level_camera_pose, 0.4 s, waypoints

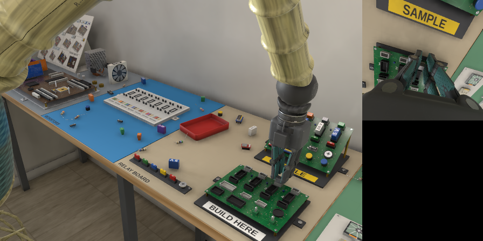R 259 500 681, 0 100 -1, 74 -1 -67, 15. Base. Camera 556, 0 46 89, 100 0 0
R565625420500600499574499433015 B500500500

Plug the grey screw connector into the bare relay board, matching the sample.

R565627421500600500573500432009
